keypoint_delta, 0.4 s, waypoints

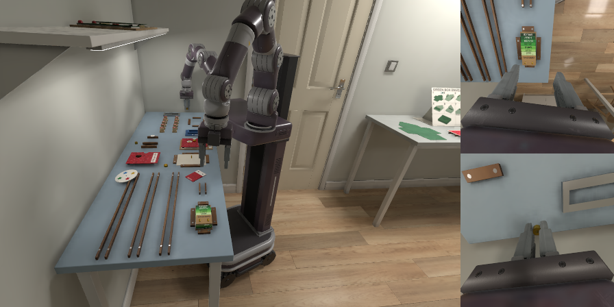R -289 538 1663, 0 100 0, -99 0 -14, 14. L -28 366 611, -1 100 -1, 100 1 -6, 62. Base. Camera 586, 3 48 88, 100 -6 0

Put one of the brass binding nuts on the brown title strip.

R496464418494500503508500494 L500500499491500468509501534 B500500500
